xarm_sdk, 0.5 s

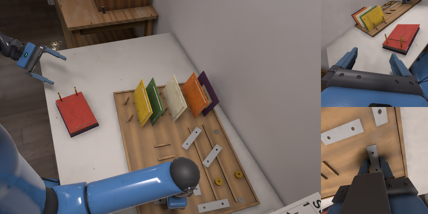R 283 -432 20, 0 0 -100, -85 -52 0, 36. L 471 163 83, 26 -89 -37, -87 -5 -50, 94. Base. Camera 71 -415 758, 55 19 -81, 46 -88 11
right.set_servo_cartesian([282.9, -431.9, 20.5, 179.8, -0.2, -58.4])
right.set_gripper_position(322)
left.set_servo_cartesian([471.3, 162.9, 83.0, -126.7, -51.8, -133.2])
left.set_gripper_position(850)
base.move(0.0, 0.0, 0.0)

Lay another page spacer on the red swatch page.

right.set_servo_cartesian([283.1, -432.0, 20.9, 179.8, -0.2, -58.4])
right.set_gripper_position(0)
left.set_servo_cartesian([471.4, 163.1, 83.2, -126.7, -51.8, -133.2])
base.move(-0.1, -0.1, 0.0)
